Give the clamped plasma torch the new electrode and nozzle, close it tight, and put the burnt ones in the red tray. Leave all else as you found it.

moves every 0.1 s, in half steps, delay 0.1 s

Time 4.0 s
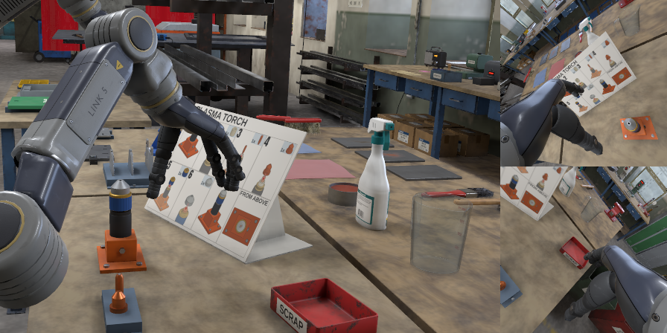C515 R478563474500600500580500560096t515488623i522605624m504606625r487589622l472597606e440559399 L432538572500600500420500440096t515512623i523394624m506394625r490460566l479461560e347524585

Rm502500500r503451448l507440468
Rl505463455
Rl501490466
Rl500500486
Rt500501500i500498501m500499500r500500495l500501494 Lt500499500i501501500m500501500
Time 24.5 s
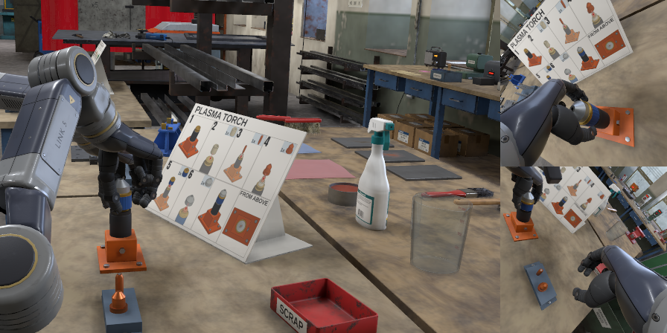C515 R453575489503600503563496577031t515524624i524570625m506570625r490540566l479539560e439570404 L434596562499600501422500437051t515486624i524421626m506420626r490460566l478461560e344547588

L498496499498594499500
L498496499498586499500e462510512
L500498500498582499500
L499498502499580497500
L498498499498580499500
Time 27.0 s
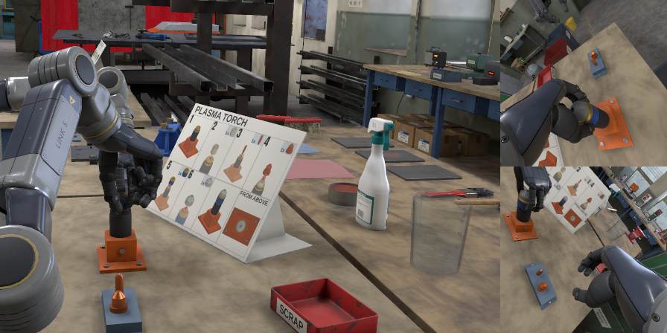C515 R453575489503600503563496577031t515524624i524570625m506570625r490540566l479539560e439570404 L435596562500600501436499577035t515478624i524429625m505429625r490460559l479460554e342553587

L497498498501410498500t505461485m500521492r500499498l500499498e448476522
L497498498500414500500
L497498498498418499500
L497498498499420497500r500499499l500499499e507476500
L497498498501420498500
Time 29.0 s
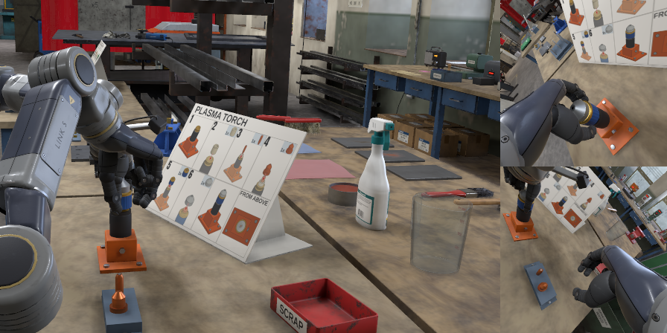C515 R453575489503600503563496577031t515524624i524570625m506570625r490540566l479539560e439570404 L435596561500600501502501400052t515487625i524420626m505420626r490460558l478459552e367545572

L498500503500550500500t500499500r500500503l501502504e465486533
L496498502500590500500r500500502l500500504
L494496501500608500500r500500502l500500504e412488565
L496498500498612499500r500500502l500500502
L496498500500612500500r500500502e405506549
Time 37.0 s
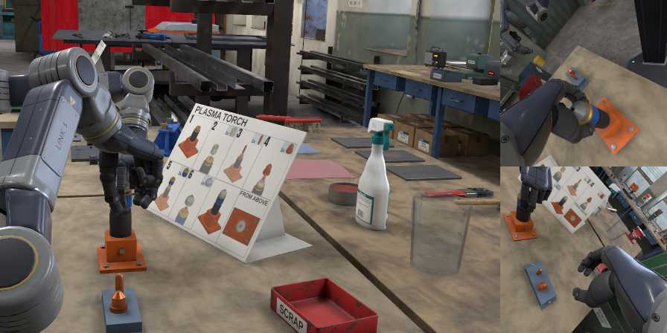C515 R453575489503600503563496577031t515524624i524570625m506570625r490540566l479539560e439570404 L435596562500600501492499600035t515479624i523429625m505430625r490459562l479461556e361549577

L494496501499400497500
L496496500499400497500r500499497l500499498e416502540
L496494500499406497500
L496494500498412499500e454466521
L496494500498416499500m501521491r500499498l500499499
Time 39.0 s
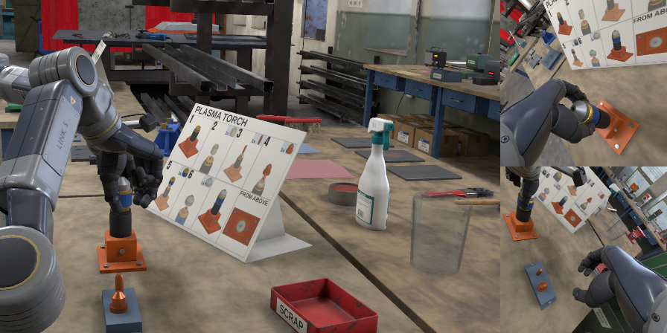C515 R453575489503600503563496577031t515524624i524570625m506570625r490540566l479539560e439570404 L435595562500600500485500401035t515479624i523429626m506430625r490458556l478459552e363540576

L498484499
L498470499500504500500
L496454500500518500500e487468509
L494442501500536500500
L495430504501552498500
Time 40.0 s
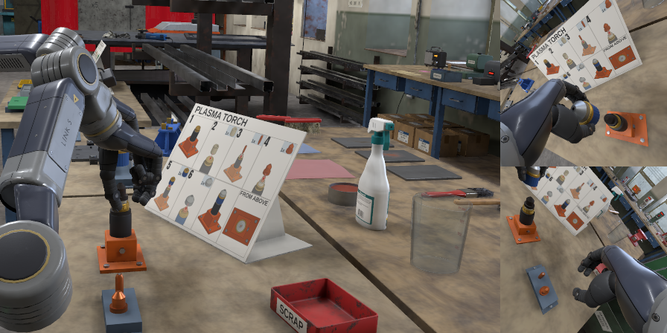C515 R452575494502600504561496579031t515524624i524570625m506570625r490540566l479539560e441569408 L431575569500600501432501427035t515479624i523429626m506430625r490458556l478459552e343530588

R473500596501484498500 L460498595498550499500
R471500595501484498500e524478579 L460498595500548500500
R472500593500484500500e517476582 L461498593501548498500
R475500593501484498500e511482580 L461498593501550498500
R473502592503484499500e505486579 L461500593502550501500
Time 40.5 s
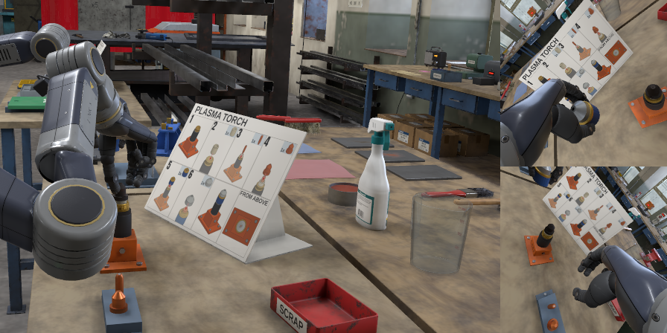C515 R445575520502600503548496587031t515524624i524570625m506570625r490540566l479539560e449563429 L421574596500600500406500466035t515479624i523429626m506430625r490458556l478459552e319539594

R473502592502484501500e501484578 L464500588502548501500
R476502591502486501500 L471498569500540500500
R475504588503488499500 L479498546501528498500
R476508584501492498500 L487498520503514499500
R477510578501494498500
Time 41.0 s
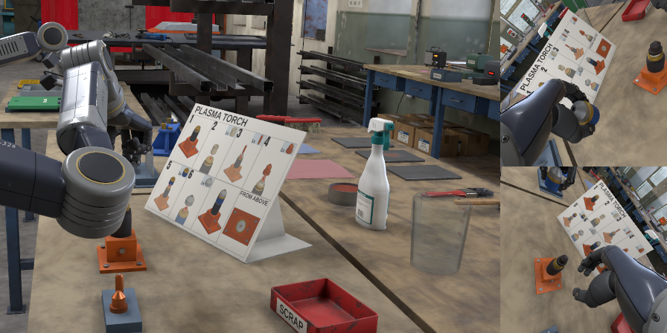C515 R437577549501600503535496594031t515524624i524570625m506570625r490540566l479539560e447558455 L413575618501600500400501505035t515479624i523429626m506430625r490458556l478459552e317545594

R482508562e484490552
R487508544e488494535
R494504520e493498519
hold
R500498496
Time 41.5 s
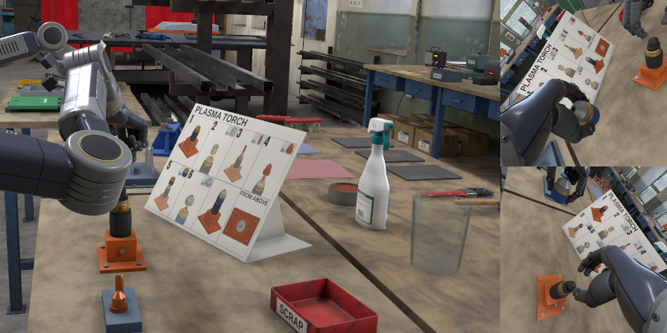C515 R434579562502600504533496594031t515524624i524570625m506570625r490540566l479539560e445557464 L412575618501600500400501506035t515479624i523429626m506430625r490458556l478459552e317545594

hold
L499496497500502500500
hold
R500498496 L499498497500500500500
R501498494
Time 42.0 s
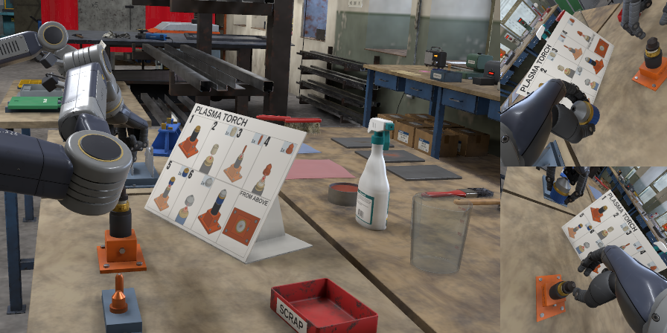C515 R434579562502600504533496594031t515524624i524570625m506570625r490540566l479539560e445557464 L412575618501600500400501506035t515479624i523429626m506430625r490458556l478459552e317545594

hold
hold
hold
R500516496
R500532496
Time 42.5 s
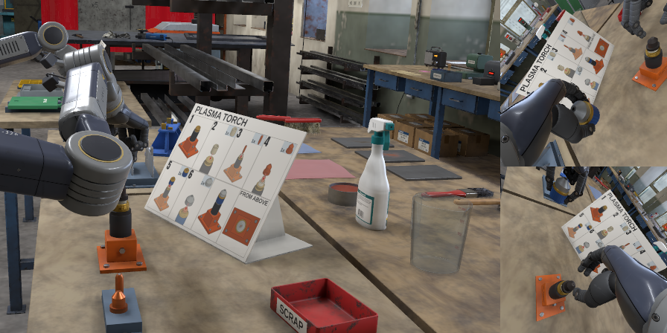C515 R434579562502600504533496594031t515524624i524570625m506570625r490540566l479539560e445557464 L412575618501600500400501506035t515479624i523429626m506430625r490458556l478459552e317545594

R500540496
R501538498t500505500i500496500m500496500
R499534497t500506500m500495500
R499528497i500495500m500495500
R499514497t500505500i500495500m500495500
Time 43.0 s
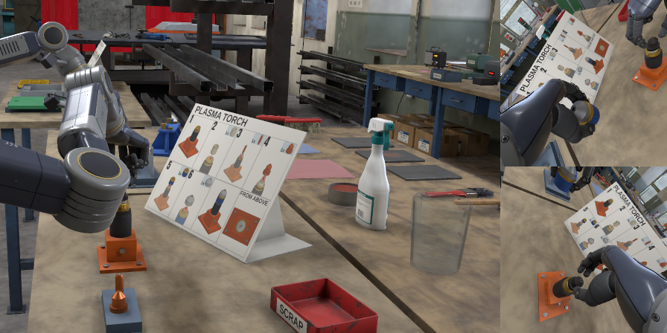C515 R435589562502600504533496594022t515529625i524566625m506566625r490540566l479539560e444564462 L412575618501600500400501506035t515479624i523429626m506430625r490458556l478459552e317545594

Rt500504500i500495500m500495500
Rt500500499i500495500m500495500
Rt500499500i500495500m500500499
Rt500506499i500499500m500498499
Rt501512498i499499499m500497499r500500498l500500498
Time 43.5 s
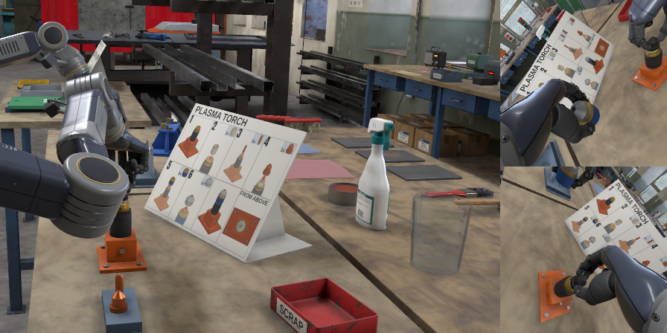C515 R435591562502600504533496594017t515529625i524560626m506562626r490540566l479539560e444564461 L412575618501600500400501506035t515479624i523429626m506430625r490458556l478459552e317545594

Rt501513497i499499499m500496499r500500497l501500497
Rt501509497i499497498r500500497
R499486497t501508498m499495498r500500497l501501497e504488500
R500466496i499495499m499494498r500500497
R505444492i500496499r500500497l500500498
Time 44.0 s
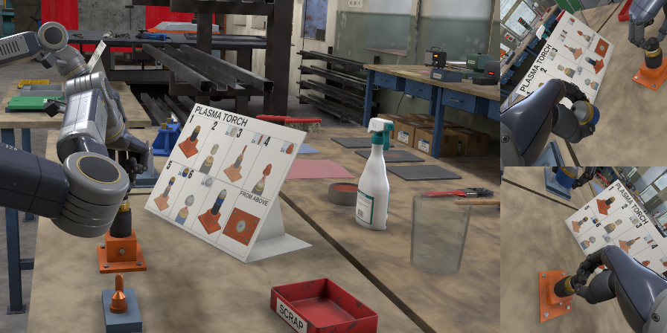C515 R435589562502600504533496594015t515532624i523562625m506562626r490540562l479540556e444562462 L412575618501600500400501506035t515479624i523429626m506430625r490458556l478459552e317545594

R513432487502502501500m500495498r500500497l500500498
R538452469502510501500t500509497l500500498 Lt505460484m500520492r499499499l500499499
R568486451500516500500t500511497i499496499m500495498r500501497l500501498e516496456
R586508441500520500500l500501498e516506444 L500496496
R588516439500520500500t501512497i499495499m500494498e512514444
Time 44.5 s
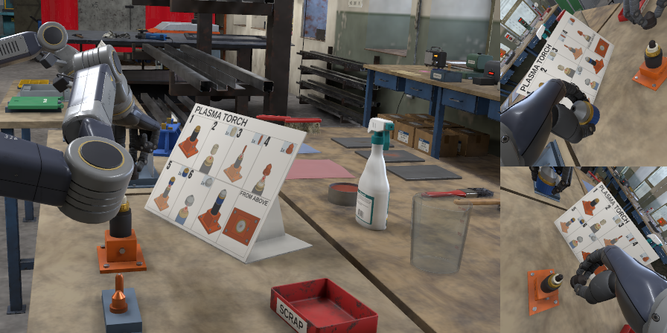C515 R443578556502600504539495592015t515532624i524561625m506562625r491540558l479540553e447558457 L412575618501600500400501506035t516479624i523429626m506430625r490457556l478458551e317545594

R588520439500520500500m500494497r499501499l500501499e508516446
R588520439500520500500
R586520438500520500500r499501499
R585518440500520500500
R586518441498520499500e501506461
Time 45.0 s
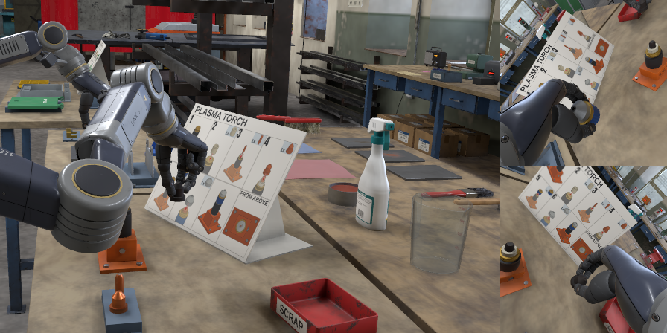C515 R468584540502600504556495583014t515532625i524561625m506562625r490542557l478542551e449562442 L412575618501600500400501506035t516479624i523429626m506430625r489457556l478458551e317545594

R589518440498520499500r500502499e501502465
R588518439501520498500e499506468
R586518438501520498500e496508472
R586518441500520500500e498502480
R586518441500520500500e500500486
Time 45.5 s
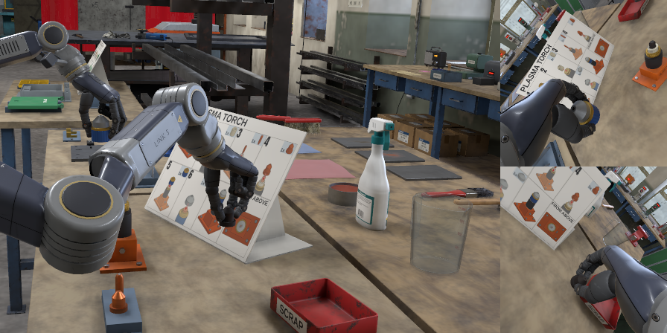C515 R492589524503600503571495571014t515532625i524561625m506562625r490543556l478542551e448564432 L413575618501600500400501506035t516479624i523429626m506430625r489457556l478458551e317545594

R586518441501520498500e500498488
R586518441501520498500e501494494
R585520440500520500500
R582524440500520500500
R575534448499516497500
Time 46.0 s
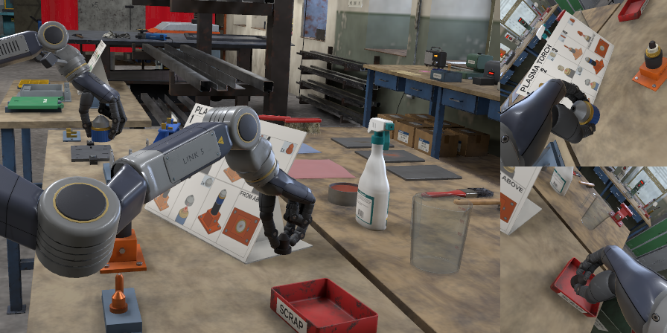C515 R516595508503600503583496556014t515532625i524561625m506562625r490543556l478542551e449564429 L413575618501600500400501506035t516479624i523429626m506430625r489457556l478458551e317545594

R566548454499512497500
R550552465
R531548477
R515530488
R503510495
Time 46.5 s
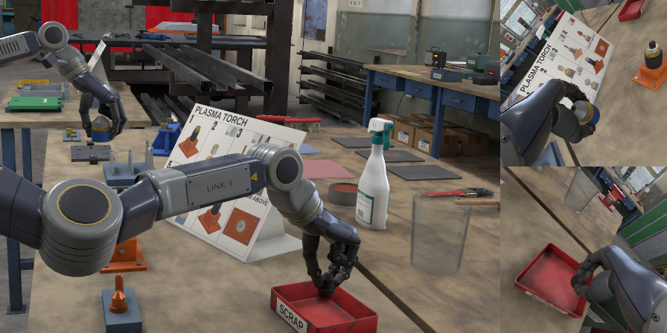C515 R533609497503600502587496548014t515532625i524561625m506562625r490543556l478542551e448566433 L413575618501600500400501506035t516479624i523429626m506430625r489457556l478458551e317545594

R498498499501502498500 Lt503460484
hold
hold
hold
hold
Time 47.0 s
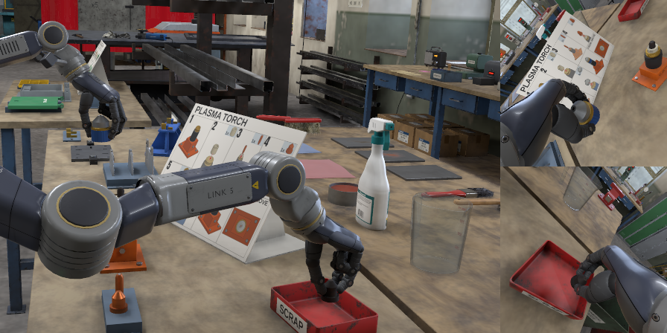C515 R534609497504600503588495548014t515532625i524561625m506562625r490543556l478542551e448566433 L413575618501600500400501506035t515479624i523429626m506430625r489457556l478458551e317545594

R496498500
hold
R496498500
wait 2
R497516498
R497534498
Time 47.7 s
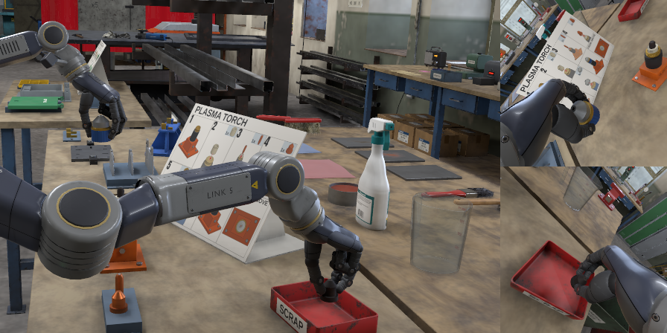C515 R533609497504600503588495548014t515532625i524561625m506562625r490543556l478542551e448567433 L413575618501600500400501506035t515479624i523429626m506430625r489457556l478458551e317545594

R497544498
R497544498500500500500e498508511
R497538498
R497526498t501508497i499496498m500495498
R497514498t500503499i500499499m500498499
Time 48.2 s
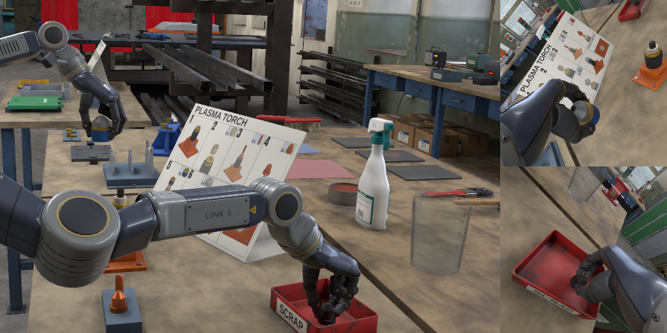C515 R533621497504600502588496548014t515532625i524561625m506562625r490543556l478542551e446570434 L413575618501600500400501506035t515479624i523429626m506430625r489457556l478458551e317545594

Rt500499500i500501500m500501500
Rt500498500i500503500m500502500
Rt500497500i500504500m500503500
Rt500496500i500504500m500504500
Rt500494500i500506500m500506500r500498504l501498502
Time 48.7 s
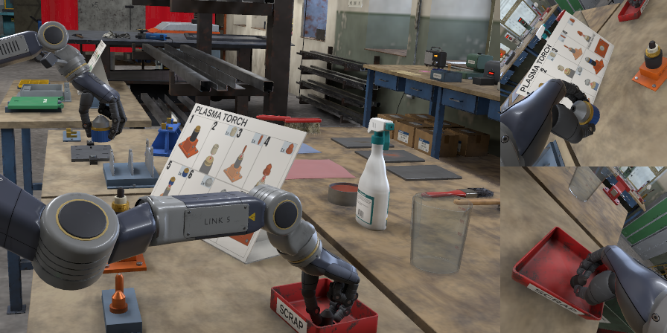C515 R533622497504600502588495548020t515529625i524564625m506564625r490543556l478542551e446570434 L413575618501600500400501506035t515479624i523429626m506430625r489457556l478458551e317545594

R498500499m500504500r500499503l501497503
R498498499r500498507l500498505
R497476498r500499504
R497450498l500500503
R492428502500498500500r500500502
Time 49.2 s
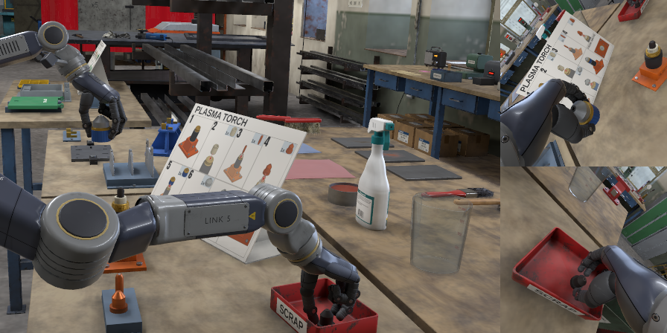C515 R533619497504600502588495548031t515524625i524570625m506569625r490541562l478539556e447569433 L413575618501600500400501506035t515479624i523429626m506430625r489457556l478458551e317545594

R483416508500496500500t500501500i500499500r500500502l501500502
R461424521500490500500r500500502
R437440536500486500500r500499502l500500502e504488486
R420458549499482502500r500500502l500500501e501496491
R415468553499480502500m500499500r500500501e499502497
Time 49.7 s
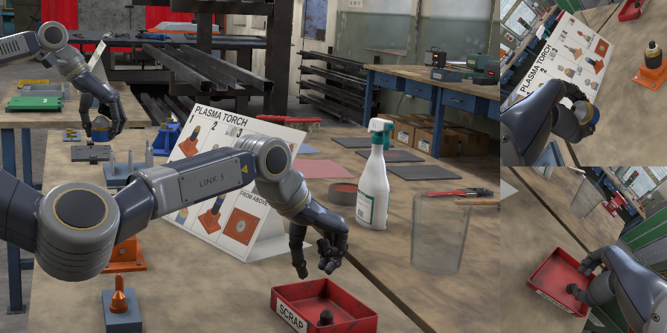C515 R523601503504600503584495555030t515525625i524569625m506569625r490540565l478539559e448565429 L413575618501600500400501506035t515479624i523429626m506430625r489457556l478458551e317545594

R411474555499478502500e500504504
R411474555500478500500t500501500i500499500m500499500e500502507
R411474555502478501500t500505499m500499500e501500513
R412474554501478503500t500501500e502498520
R411472555499480502500e503494525
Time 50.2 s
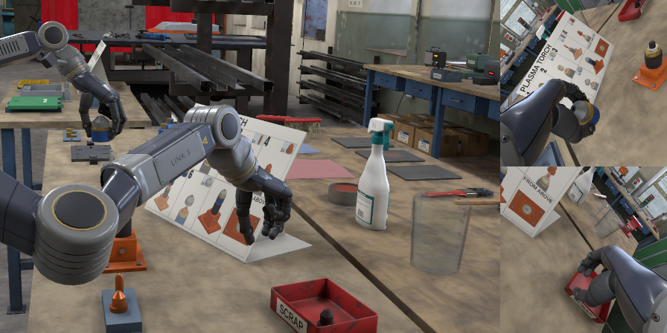C515 R500594519504600503571495571026t515527624i524568625m506568625r490540566l478539559e448566430 L413575618501600500400501506035t515479624i523429626m506430625r489457556l478458551e317545594

R413472556500480500500t500499500i500499500m500499500e504492528
R414472555500478500500e503492533
R412472554502478501500e504490535
R412472554502480501500t500503500m500499500e503488540
R412472554500480500500t500501500e502486546
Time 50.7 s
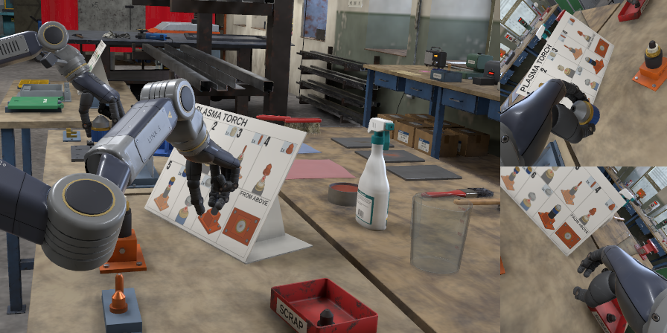C515 R476586534503600504555495583026t515526624i524567625m506567625r490540566l478539559e449563438 L413575618501600500400501506035t515479624i523429626m506430625r489457556l478458551e317545594

R414472555499478502500t500503500m500499500e500484549
R414472555500478500500t500499500e498482553
R413478552500480500500t500502500m500499500e495484553
R413484552502484501500t500499500i500499500e492488554
R416492551502488501500e488492556
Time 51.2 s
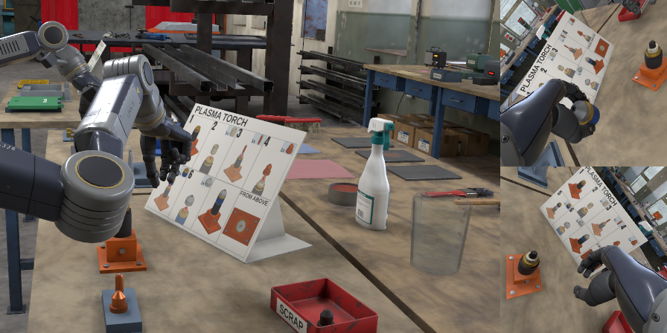C515 R455580548502600504540496592023t515528624i524567625m506566625r490540566l478539559e448560449 L413575618501600500400501506035t515479624i523429626m506430625r489457556l478458551e317545594

R420502549500490500500e485496554
R434510541500494500500m500501500e485498547
R450512530e488498535
R472508515e492500521
Re496504507
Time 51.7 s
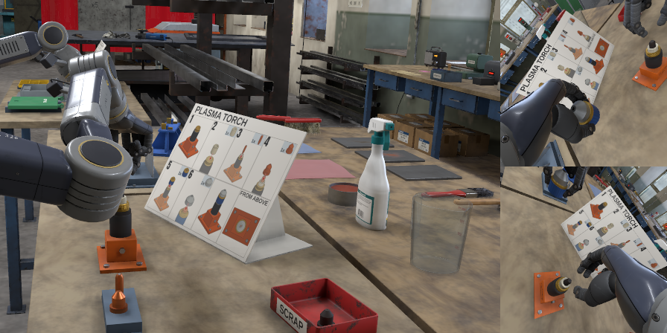C515 R435581561502600504533496594024t515528624i524566625m506566625r490540566l478539559e445558463 L412575618501600500400501506035t515479624i523429626m506430625r489457556l478458551e317545594

hold
hold
hold
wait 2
R500500496
hold
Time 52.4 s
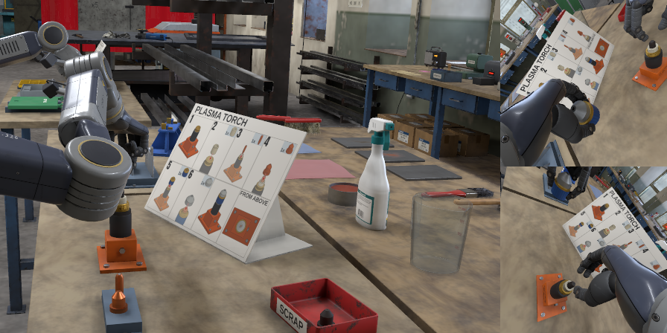C515 R434582562502600504533496594024t515528624i524566625m506566625r490540566l478539559e445559463 L412575618501600500400501506035t515479624i523429626m506430625r489457556l478458551e317545594

R500498496
hold
hold
R499518497
R498538499t500504500i500497500m500496500
R499544497
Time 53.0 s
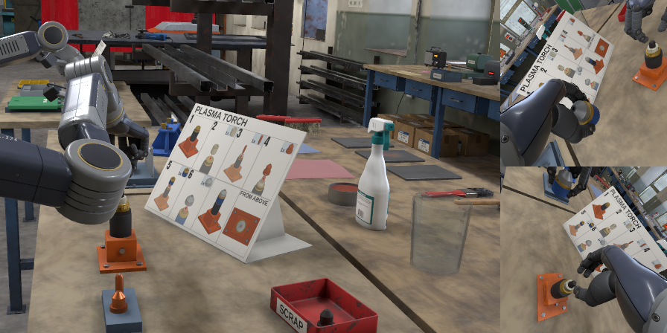C515 R434586562502600504533496594022t515529624i524566625m506566625r490540566l478539559e444561462 L412575618501600500400501506035t515479624i523429626m506430625r489457556l478458551e317545594

R499536497t500504500i500496500m500495500
R499520497t500504500i500496500m500495500
Rt500504500i500496500m500495500
Rt500504500i500496500m500495500
Rt500502500i500496500m500495500
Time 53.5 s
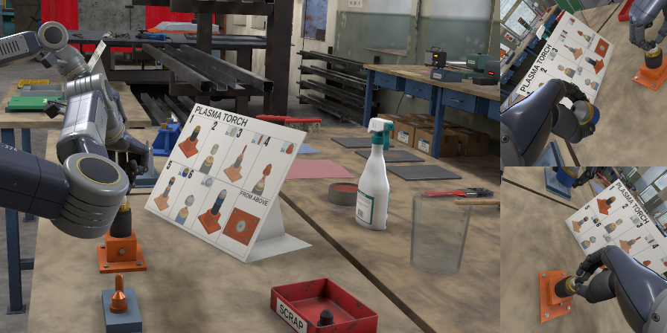C515 R434591562501600504533496594010t515534624i524560625m506559625r490540566l478539559e443564461 L412575618501600500400501506035t515479624i523429626m506430625r489457556l478458551e317545594

Rt500499500i500496500m500500499
Ri500496500m500501499
R500496496i500496500
R500480496t500502499i499500500
R499460497t500507498i499499499m500498499r500500499
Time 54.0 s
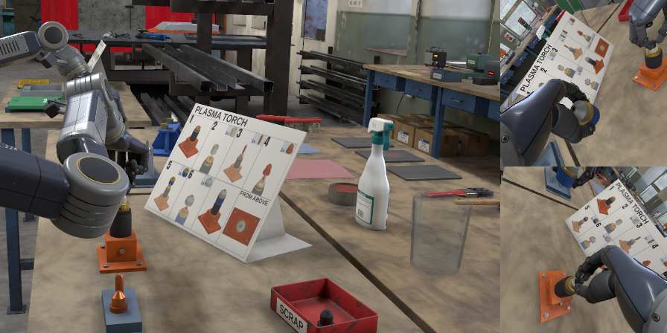C515 R435589562502600504533496594008t515533624i524555625m506558625r490540566l478539559e444563462 L412575618501600500400501506035t515479624i523429626m506430625r489457556l478458551e317545594

R498448496t500508498i499499499m500497499r500500497l501501498e506468509
R501444494t500507498i500498499m500497499e508464505
R524448480500506500500t500499501i501499501m500499501r500500501l500500501
R551458468500512500500t500499502i501498501m500498501
R572482456500514500500i500497501m500497501
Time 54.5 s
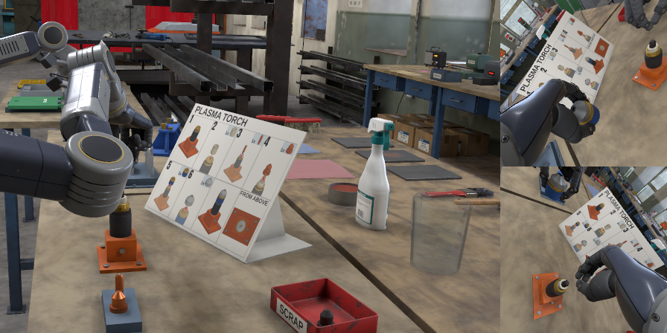C515 R438577560502600504536495593000t515539623i524554625m506556625r490540565l479539559e445557462 L412575618501600500400501506035t515479624i523429626m506430625r489457556l478458551e317545594

R585504447502518501500t500503501m500496501
R587516444500520500500t500503500i500499500m500498500e512512446
R587518444500520500500t500505499i499497499m500498499l501500499e510508450
R588516446500518500500t501510497i499495498m500496498r500500497l501500497e507510455
R588516446500518500500t501512495i498493497m500494497e504512460
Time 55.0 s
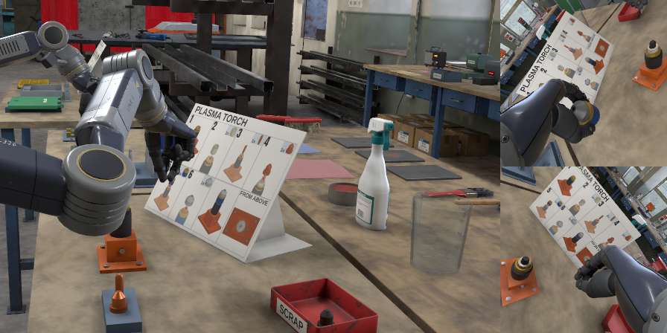C515 R464580545502600504553495585000t515542624i524551626m506551625r490541565l479539558e449559447 L413575618501600500400501506035t515479624i523429626m506430625r489457556l478458551e317545594

R588516446500520500500t500504499i499498499m500498499r500500497l501500497e502510463
R588516446501520498500r500500497l500500498e501508465
R587516444501520498500l500501498e500508469
R587516444500520500500r500501498e500506474
R588516446500520500500i500497499e500502481
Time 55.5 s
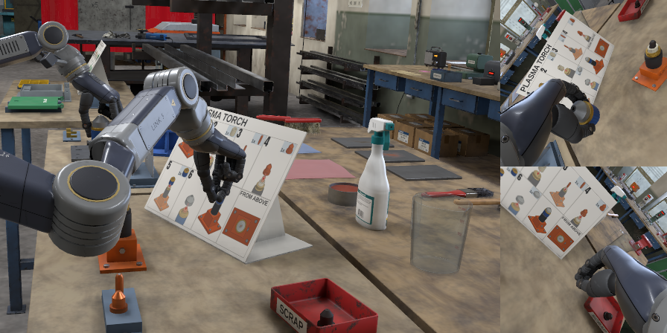C515 R488584530503600504568495574000t515542624i523551625m506551625r490541561l479540555e449561437 L413575618501600500400501506035t515479624i523429626m506430625r489457556l478458551e317545594

R587514448498518499500e500498488
R588514446500518500500e500496488
R586516445501520498500e503494495
R585518447501520498500e501494498
R581524449501518498500
